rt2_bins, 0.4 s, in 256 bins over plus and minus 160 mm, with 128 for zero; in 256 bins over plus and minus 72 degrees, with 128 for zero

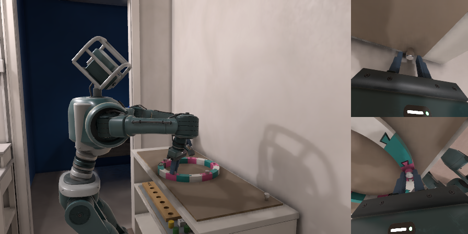R 371 -90 55, -13 18 -97, -79 -61 0, 20. L 682 437 45, 42 6 -91, -13 99 0, 36. Base. Camera -94 -1327 512, 35 92 -14, 93 -36 0

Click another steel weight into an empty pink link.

0 128 128 128 128 128 128 231 129 128 128 128 128 128 171 128 128 128
